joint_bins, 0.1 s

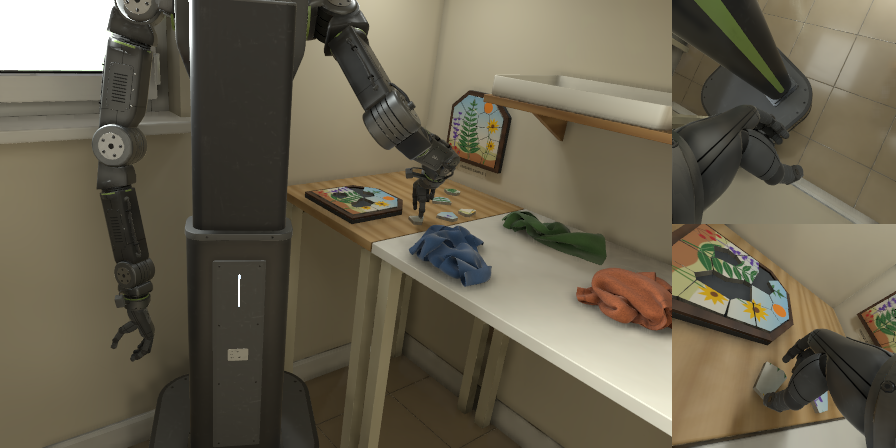R joints -56 13 46 103 80 -44 -58, 114 -490 835, 0 0 -100, 100 -6 0, 32, tips 12 9 105, 12 70 105, 6 36 62, -8 34 55, -18 33 50. L joints -7 15 -105 26 -21 -13 35, -65 265 530, -8 60 -80, 6 80 60, 40, tips 13 -13 104, 18 -66 105, 3 -66 106, -10 -66 102, -23 -68 92. Torso joints 854. Base. Camera -1234 24 1335, 91 -19 -37, -18 -98 8

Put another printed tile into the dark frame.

130 128 127 124 129 129 125 101 128 128 128 128 128 128 128 128 128 128 128 128 128 128 128 128 128 128 128 128 128 128 127 128 128 128 128 128 128 128 128 128 128 128 128 128 128 128 128 128 128 128
